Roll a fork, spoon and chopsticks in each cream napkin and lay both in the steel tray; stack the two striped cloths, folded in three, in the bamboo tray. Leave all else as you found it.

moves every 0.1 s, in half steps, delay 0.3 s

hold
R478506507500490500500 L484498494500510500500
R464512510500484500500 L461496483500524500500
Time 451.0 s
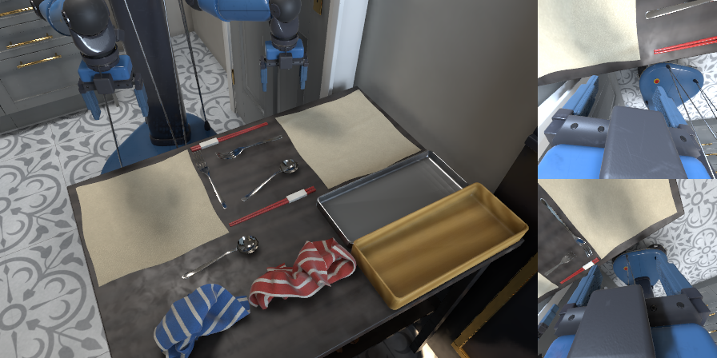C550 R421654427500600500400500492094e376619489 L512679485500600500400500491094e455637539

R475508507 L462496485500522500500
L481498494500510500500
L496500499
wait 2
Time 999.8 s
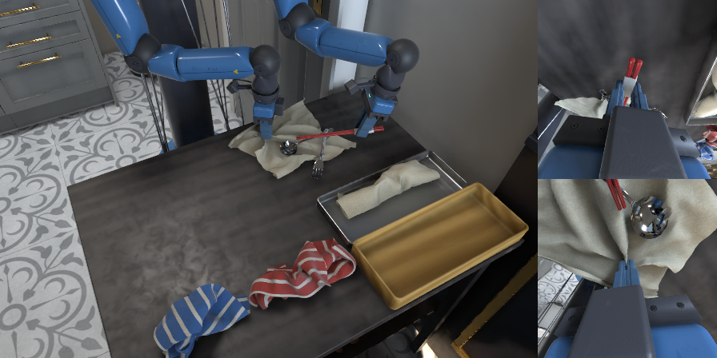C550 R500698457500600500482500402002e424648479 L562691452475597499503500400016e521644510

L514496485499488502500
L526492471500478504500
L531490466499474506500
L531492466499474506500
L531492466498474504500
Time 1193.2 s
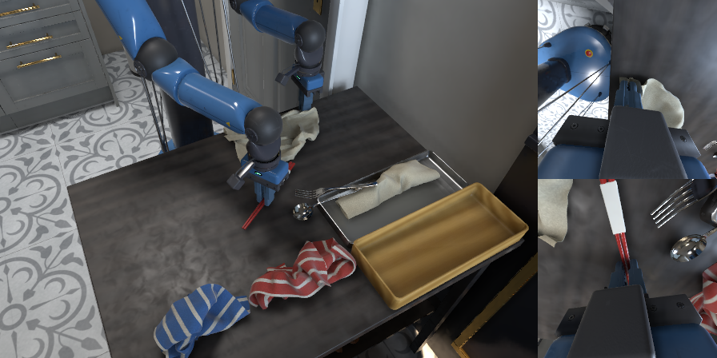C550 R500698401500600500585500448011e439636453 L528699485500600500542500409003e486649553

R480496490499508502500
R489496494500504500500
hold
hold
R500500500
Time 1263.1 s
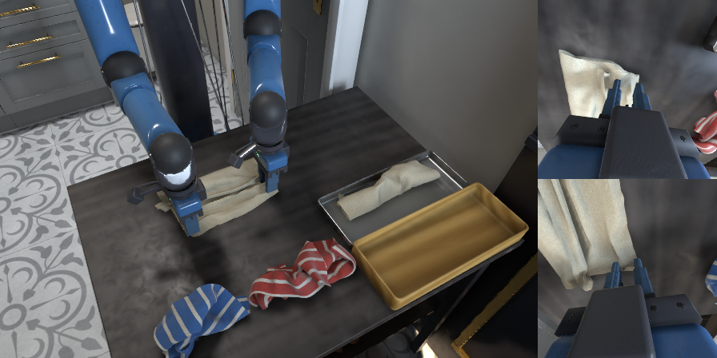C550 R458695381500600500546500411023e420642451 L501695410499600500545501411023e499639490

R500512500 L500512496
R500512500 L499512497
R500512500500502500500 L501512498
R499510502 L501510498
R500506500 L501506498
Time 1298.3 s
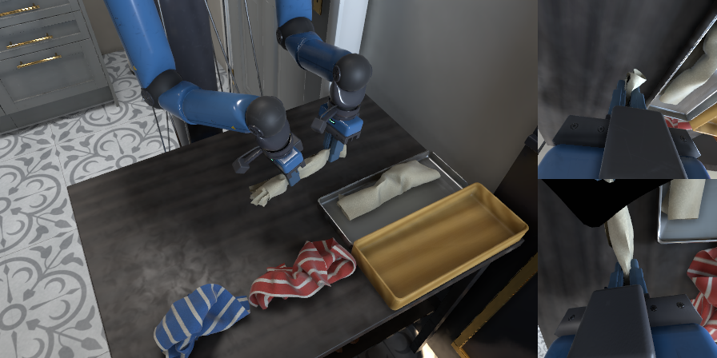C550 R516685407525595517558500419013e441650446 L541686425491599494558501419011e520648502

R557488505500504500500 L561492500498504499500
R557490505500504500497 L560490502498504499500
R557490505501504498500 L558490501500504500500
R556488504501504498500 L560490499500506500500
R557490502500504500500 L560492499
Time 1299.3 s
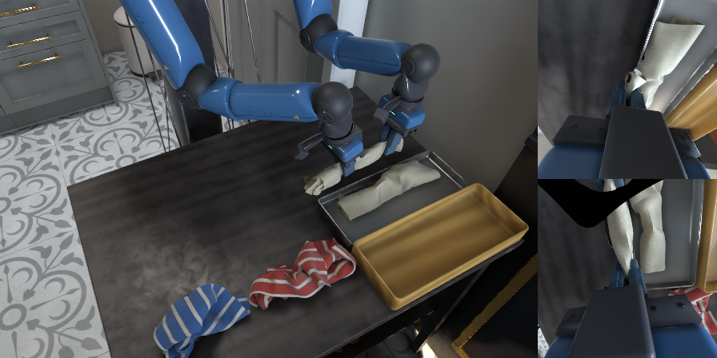C550 R548680409526595516551500414011e463642437 L573681425490599495551501414011e534643492

R547498476501504498500 L550500473500504500500
R547498476500504500500 L550500473498504499500
R544500477500504500500 L548500472498504499500
R543502475500504500500 L545502472501504498500
R537506473 L538506472
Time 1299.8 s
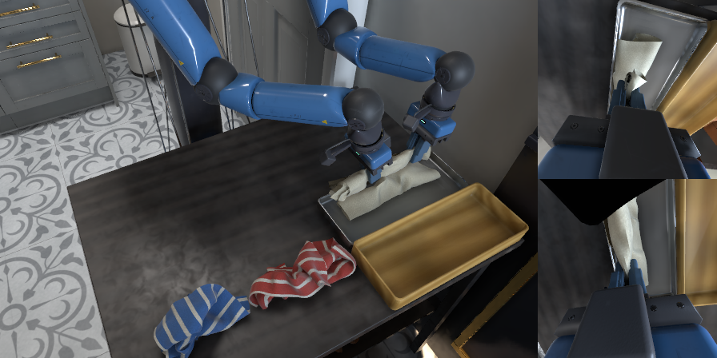C550 R561680403527595515547500412011e474635432 L588681418490599495547501412011e544635483

R530510473 L532510469498502499500
R524514473 L525514472
R520516478498502499500 L522516476
R514518486 L515520484
R508520491 L508520491
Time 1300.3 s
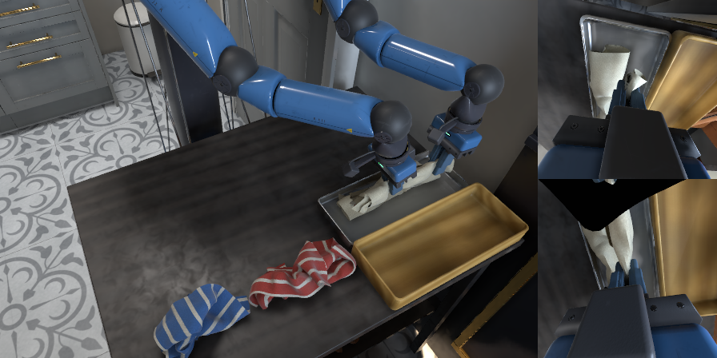C550 R572682396527595514545501411011e485625426 L599683410490599496545501411011e553625475

R501520496 L504522495
R498522499 L500522500
R500522500 L500520500
R500518500 L500518500
R500510500 L500512500
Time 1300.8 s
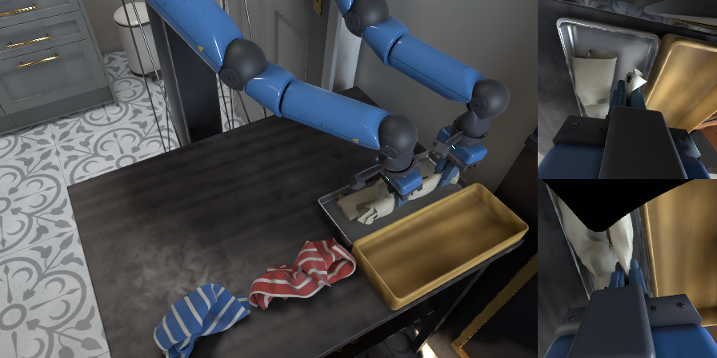C550 R574688393527595513544500410011e489619423 L602689406490599496545501410011e557619470

R500506500 L500508500
hold
hold
R497498500
hold
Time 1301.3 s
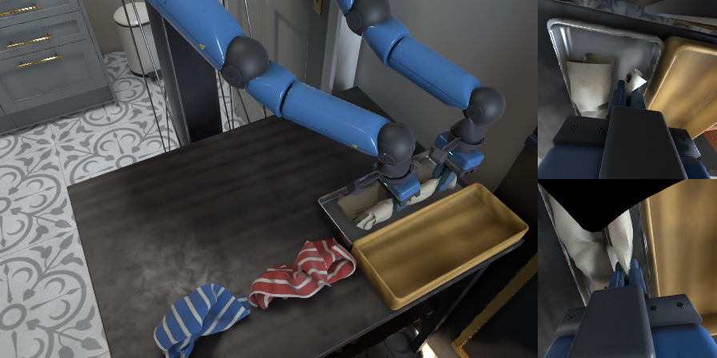C550 R575692392527595513544500410011e490618422 L602693406490599496545500411011e557618469

hold
hold
hold
hold
hold
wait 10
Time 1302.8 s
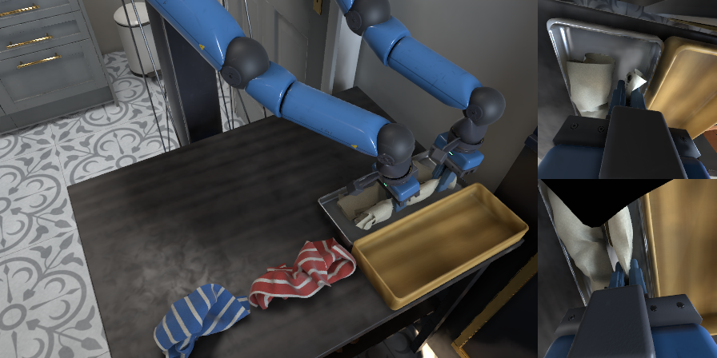C550 R574692392527595513544500410011e490618422 L602693406490599496545500411011e557618469

hold
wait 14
R500504503500502500500 L500506500500502500500
R501512506501504498500 L502512501500504500500
R499514507501504498500 L500514503500504500500
R499512504 L502514501500504500500
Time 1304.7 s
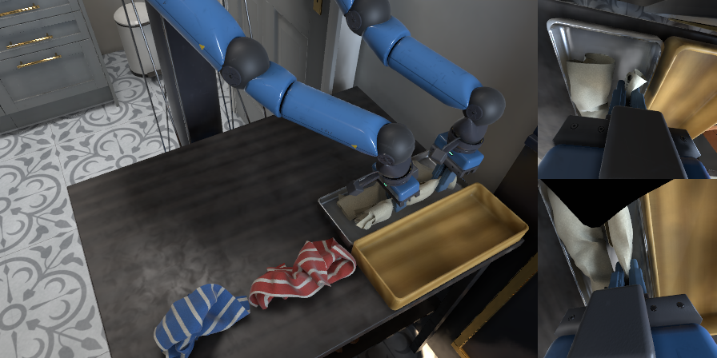C550 R574692392527595513544500410011e490618422 L602693406490599496545500411011e557618469

R500510503500502500500 L500512500
R500510503 L500510500
R499508502 L500510500
R499508502 L500508500
R499510502 L500508500
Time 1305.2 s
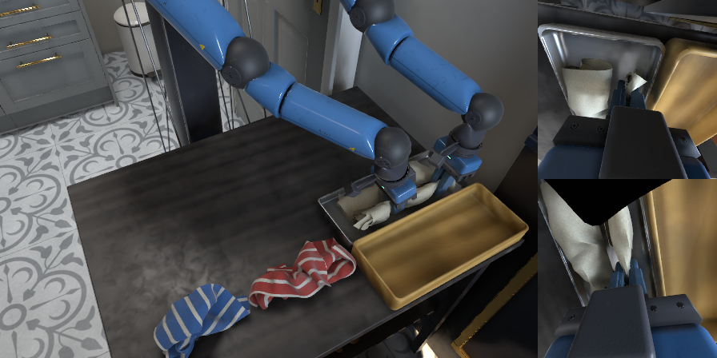C550 R574696393528595513541500409011e490618423 L602697407490599496542501409011e559615468

R500510500 L500508500
R500510500
L500504500
hold
hold
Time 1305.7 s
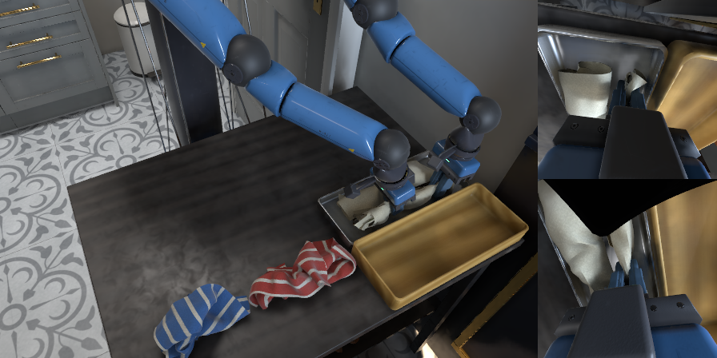C550 R575697394528595513541500409012e491617422 L602699407490599496542500409011e560613467

hold
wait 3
R497504500502500501509 L500500500500502500506
R497502500502500501521 L500498500500502500514
hold
hold
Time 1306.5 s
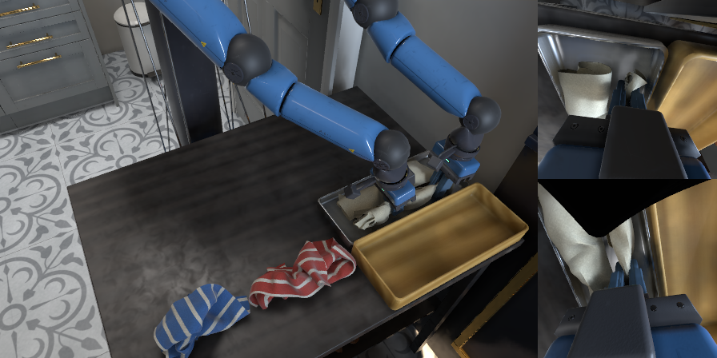C550 R575697394528595513541500409012e492616422 L602699407490599496542500409011e560612467

hold
R500498500
hold
hold
hold
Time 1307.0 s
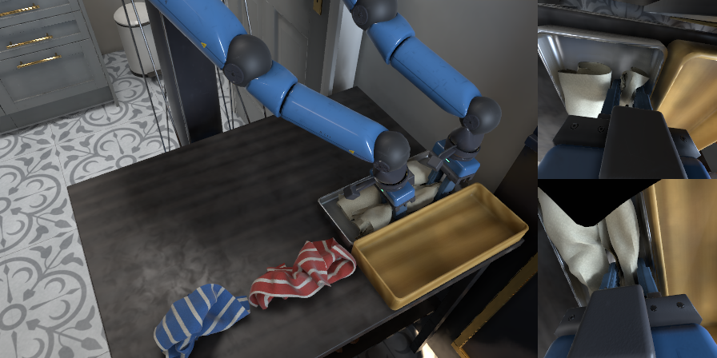C550 R574698394528595513541501409033e491617422 L602699407490599496541500409025e560613467

hold
hold
hold
hold
hold
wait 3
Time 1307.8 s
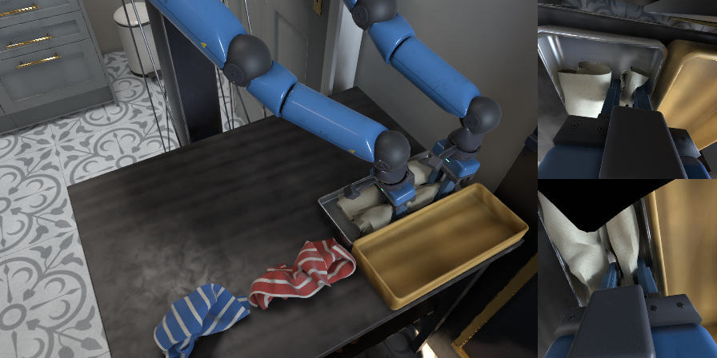C550 R574698394528595513541501409033e491617422 L602699407490599496541500409025e560613467

hold
hold
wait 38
R500492500 L500492500
R502484501 L500484500
R500482503 L500482503
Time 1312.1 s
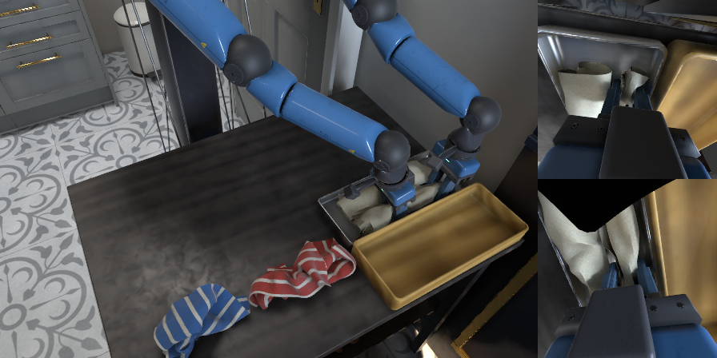C550 R574698394528595513541501409033e491617422 L602699407490599496541500409025e560613467

R500484503 L500482503
R502484501 L499482502
R502482501 L500482500
R502482501 L502482501
R499480502 L502482501
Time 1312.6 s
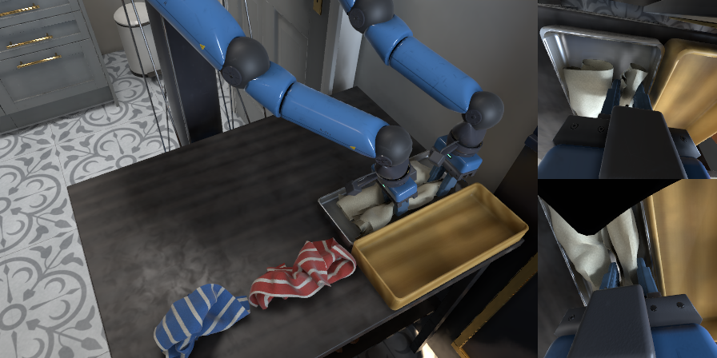C550 R575694394528595513541500409033e490618423 L602695407490599496541500409025e559616469

R499478502 L502480501
R497478500 L499478502
R498476499 L500476500
R498476499 L502476501
R498478499 L502476501
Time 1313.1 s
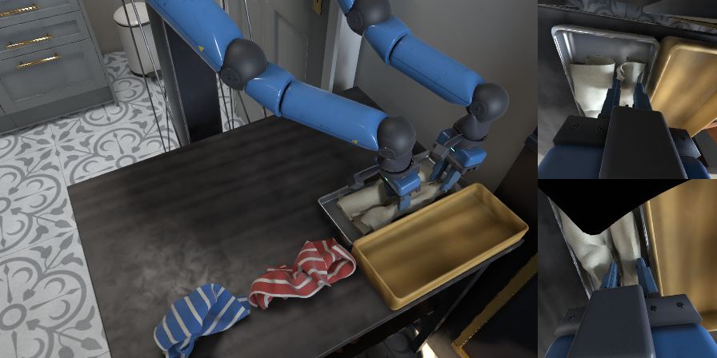C550 R575689394528595513541500409033e489620424 L602690407490599496541500409025e558618470

R498482499 L502480501
R500486500 L500486500
R499492502
L500498500
R500498500
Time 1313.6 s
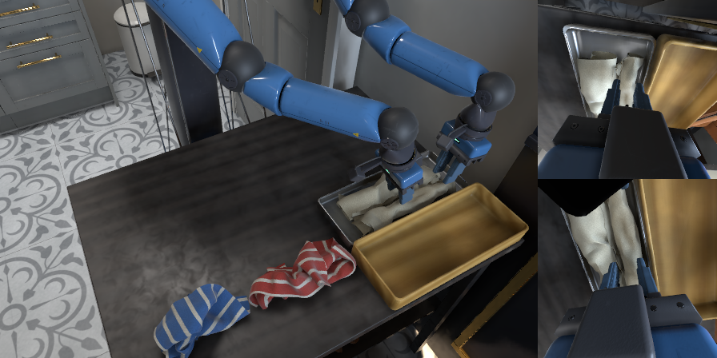C550 R575683394528595513541500409033e488621424 L603684407490599496541500409025e557619471

hold
hold
R476486504489496501500 L488486508495492493503
R451472510480490502497 L475472518490484487505
R436468510479488504500 L464468525487482484500
R432468505481488505500 L459466529488482486500
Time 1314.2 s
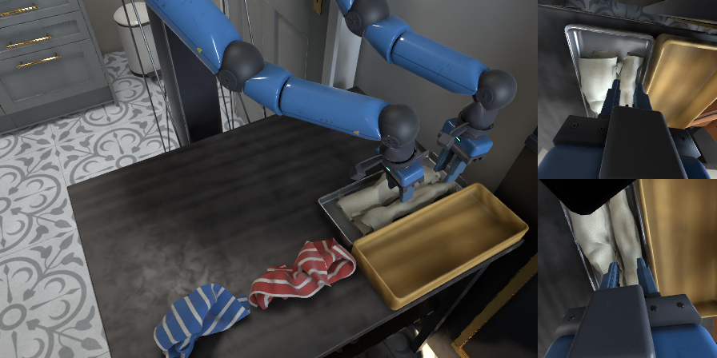C550 R575682394528595513541501409033e488621424 L603683407490599496541500409025e557619471

R427478492482490506500 L454476532490484487500
R419488479485492506500 L448486535492486488500
R413492468488494506500 L443490539493488489500
R408494464488494506500 L439492541495488491500
R407496466488494506500 L441492538495490493500
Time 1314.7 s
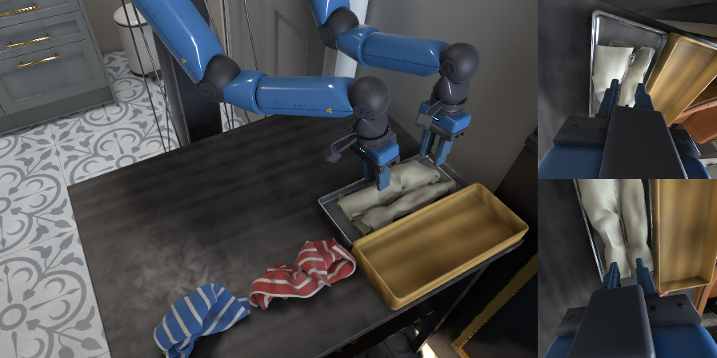C550 R558675394524597498550486415030e475634432 L594676414504599485554485417030e544636484

R407496466488494506500 L448494535495492493500
R408494464489494507500 L464496525497494495500
R411496464489496507500 L482498513500496497500
R417498466489496507500 L492500504
R426498471491496505500 L497500500500500500500
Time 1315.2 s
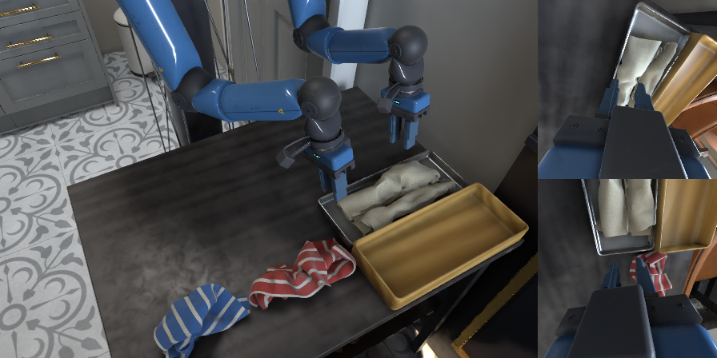C550 R534673385521597488556478420030e460643435 L578673424515597480560475424030e529646498

R448496479492496504500
R470498489
R488498496
R497500500499500502500
hold
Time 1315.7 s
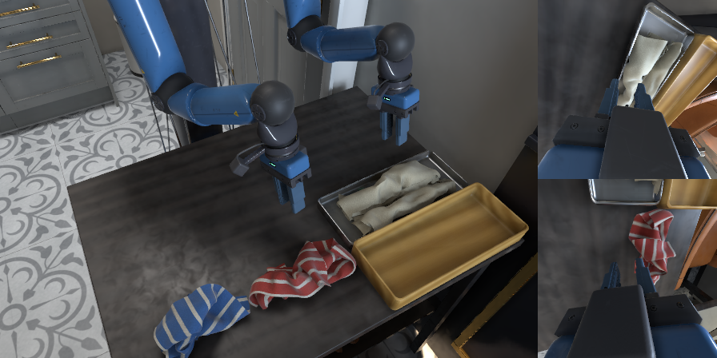C550 R513672377517597480560474425030e449647438 L576673426517597480561474425030e527647500

hold
B500500499
B498495491
B494485474
B489475457
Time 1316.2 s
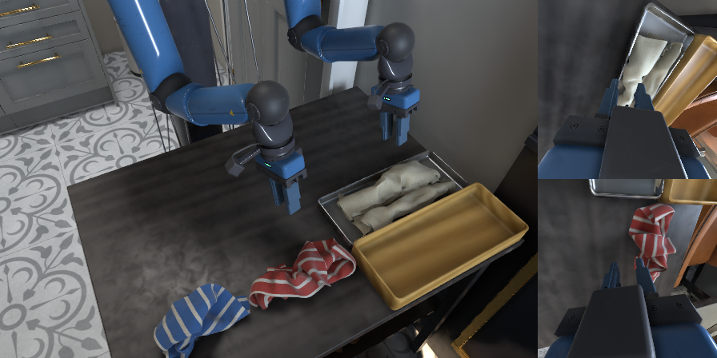C550 R511672376516596479561474425030e448647438 L576673426516597480561474425030e527647500

B486469447
B486468447
B488474455
B493484471
hold
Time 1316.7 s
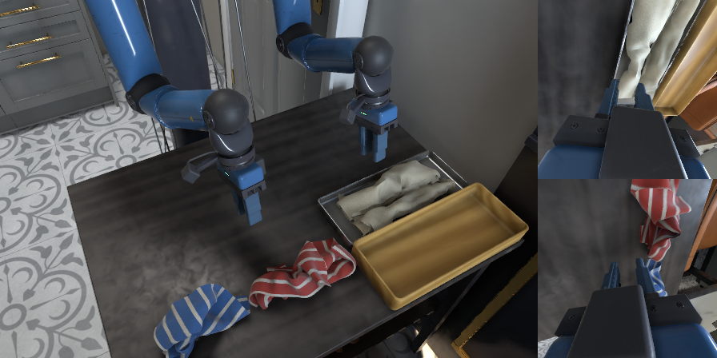C550 R487672369513597477552474419030e431647438 L557673410514597478552474419030e516647490

hold
hold
hold
hold
hold
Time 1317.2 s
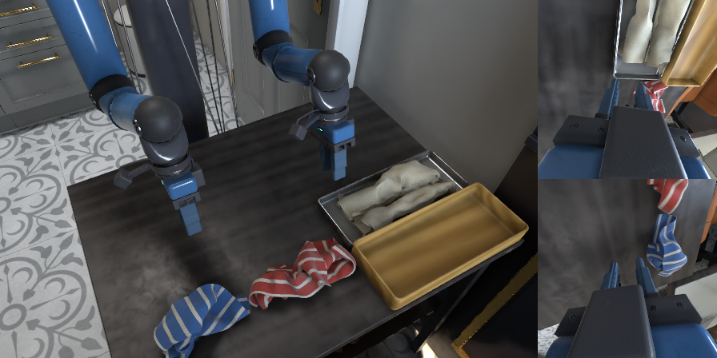C550 R465672365512596476544473414030e416647438 L538673400512597477544474414030e506647483

hold
hold
hold
hold
R515498497496486503500 L504500509
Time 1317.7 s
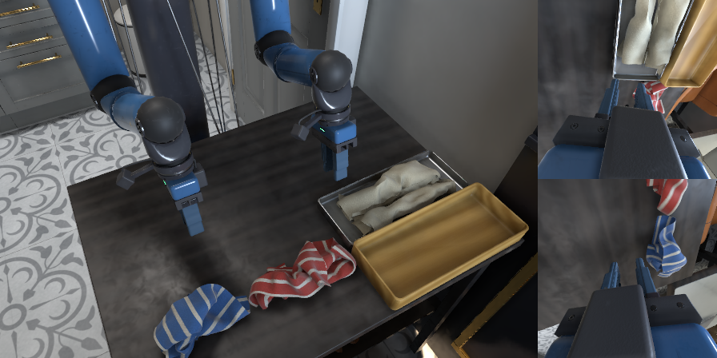C550 R465672365512596476544474414030e416647438 L538673399512597477544474414030e506647483

R533496492495474506500 L508502520502500501497
R543496490494470508500 L511504523
R545496491492470507500 L513504522502500501500
R545496491492468507500 L513504522504500502500
R543496490494468508503 L511504522
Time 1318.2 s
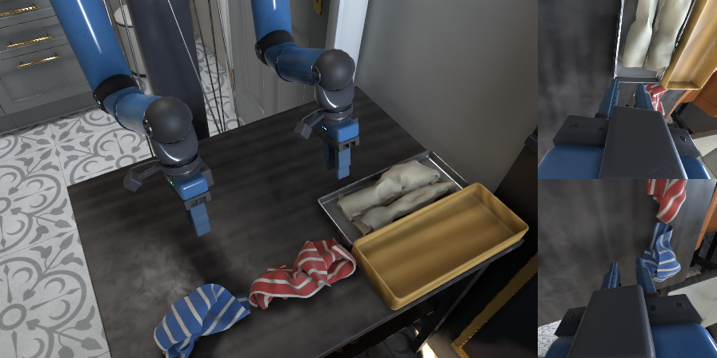C550 R469672364512596476553473419030e418646437 L540673402512597477544475414030e507647484

R540496491495470506500 L511504522502500501500
R540496491493470505500 L511504523502500501500
R542496492492468507500 L511504523502500501500
R542496492492468507500 L511502522502500501497
R543496490493470505500 L512502520502500501500
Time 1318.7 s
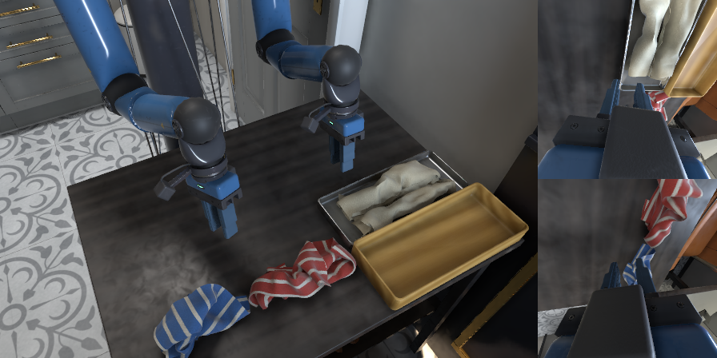C550 R481671361512596473576473440033e425644433 L543675408510597479545477414027e507648487

R543496490495470506500 L510504516502500501500
R543498490494470508500 L505502512
R543502490492468507500 L503500508
R547506488490468506500
R549510487490468506500 L500500500502500501500
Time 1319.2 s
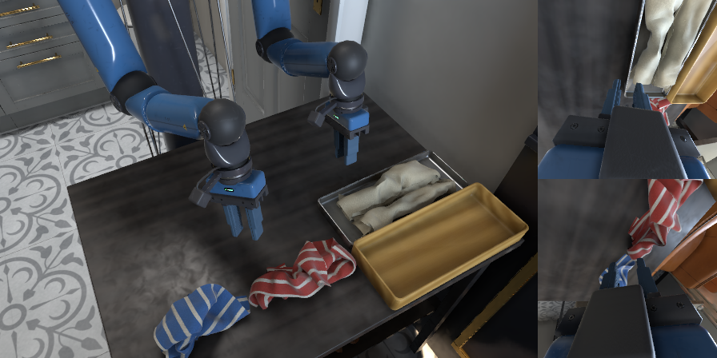C550 R493670359514595471591476467033e431640429 L546676413509598481545479413024e507649490

R550514485490466506500
R551516483490466506500
R553516484490468506500
R553516484489468508500
R552516486489466508500
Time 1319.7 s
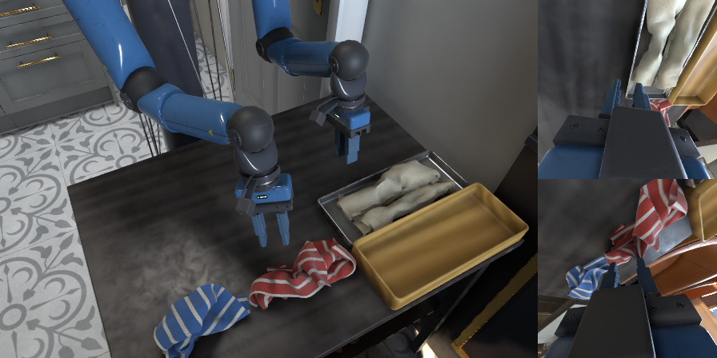C550 R506672355517593468598481499033e438636426 L547676414509598482545480413024e507649490

R552516486490466506500
R547516486492470507500
R542512488493474505500
R529508492495482502500
R513504496497490501500
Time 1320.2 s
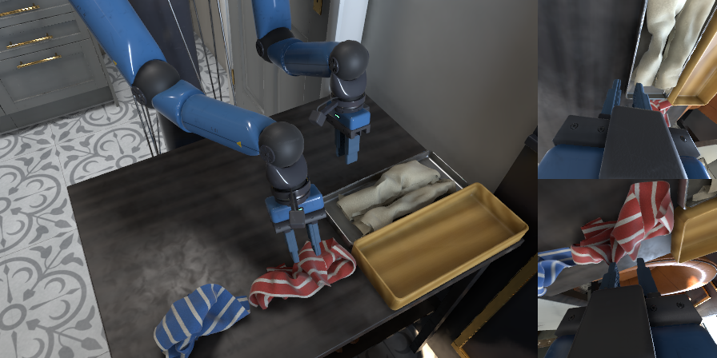C550 R521677351521591465594490532033e447629422 L547676414509598482545480413024e507649490

R505500498
hold
hold
hold
hold
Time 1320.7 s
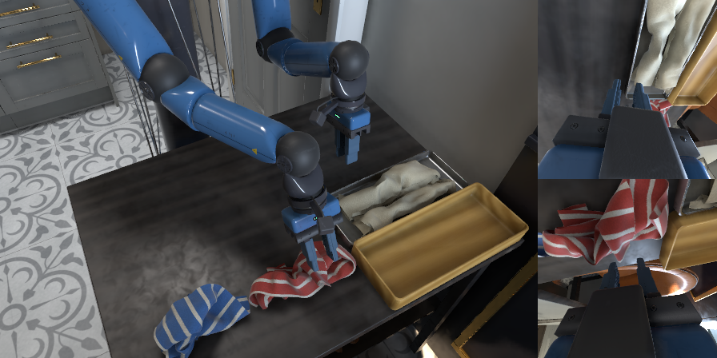C550 R527680349524591465589494546033e451624419 L547676414509598482545480413024e507649490

hold
R497500501
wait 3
R498508495
R496516489
R497518487497500501500
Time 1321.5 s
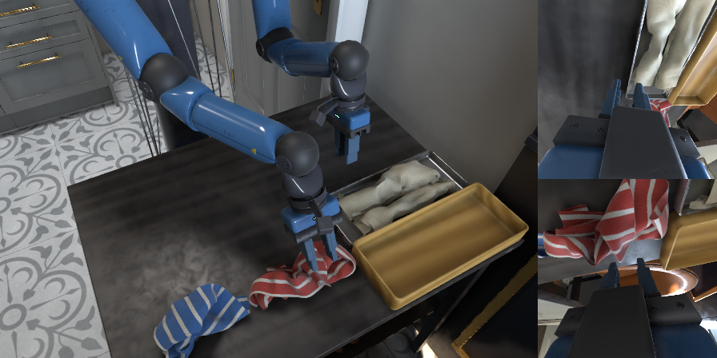C550 R527680349524591465589494545033e451625420 L546676414509598482545480413024e507649490

R497520487
R496520489
R496518489
R499518493
R501520494
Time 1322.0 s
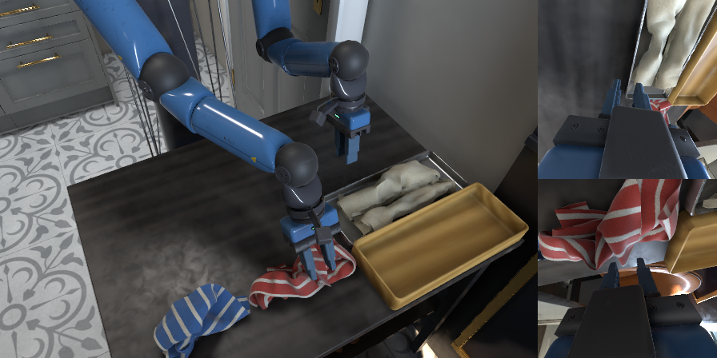C550 R526684346523590464589495545033e452623418 L547676414509598482545480413024e507649490

R501522494
R503520495
R502518496
R501516498
R501512498
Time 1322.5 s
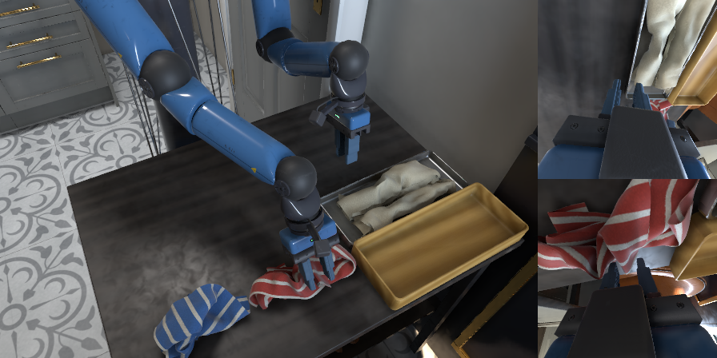C550 R526690344523590464589495545033e453621416 L547676414509598482545480413024e507649490

hold
R500502500
hold
hold
hold
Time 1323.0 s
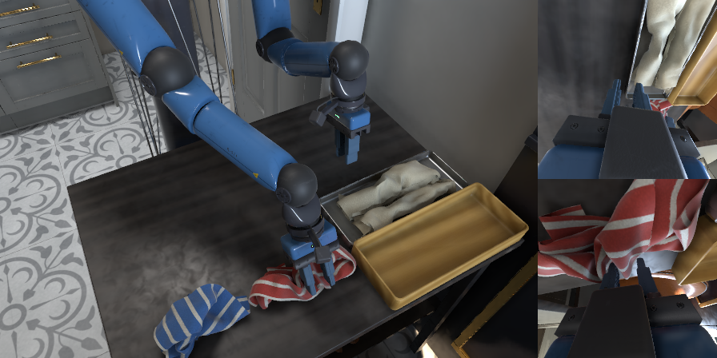C550 R527693343523590464589495545033e455618414 L547676414509598482545480413024e507649490

R500498500500500500497
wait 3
R500500500500500500497
hold
R499500502500500500497
hold
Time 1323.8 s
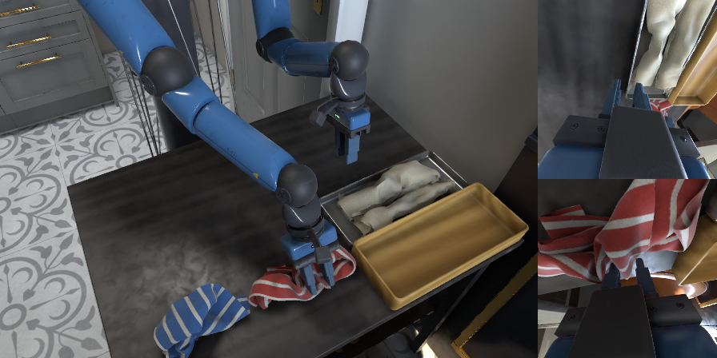C550 R527693343523590464589495545030e455618414 L547676414509598482545480413024e507649490

R500500500500500500497
hold
R500498500500500500497
hold
R499500502500500500497
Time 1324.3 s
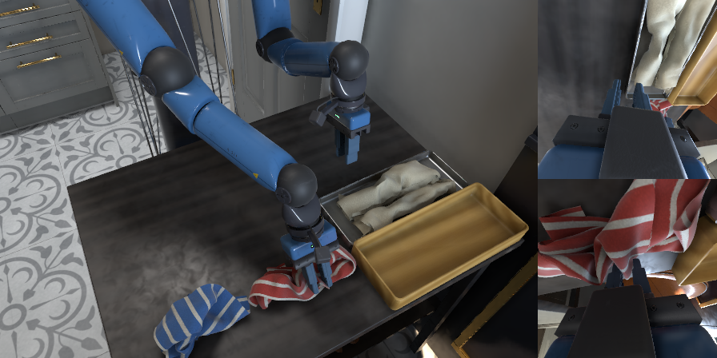C550 R527694343523590464589495545021e455618414 L546676414509598482545480413024e507649490

hold
R500500500500500500497
hold
R500498500500500500497
hold
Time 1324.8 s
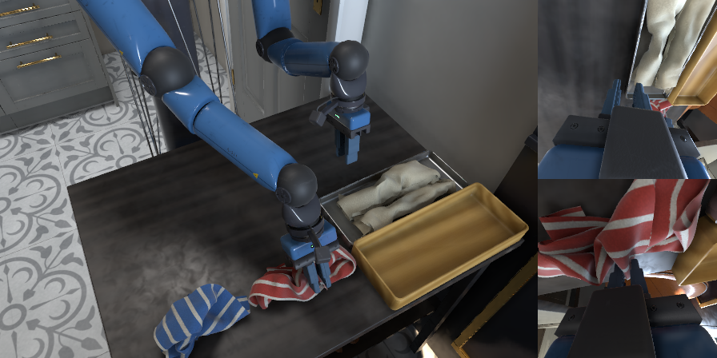C550 R527694343523590464589495545015e455618414 L547676414509598482545480413024e507649490

R500500500500500500497
hold
hold
R500498500500500500507
hold
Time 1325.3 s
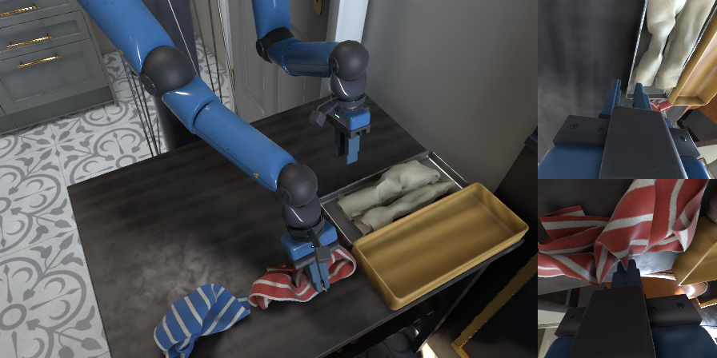C550 R527694343523590464589495545006e455617414 L547676414509598482545480413024e507649490

hold
hold
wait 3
R496476503498502499500
R494454504498506499500
R491446504498508499500
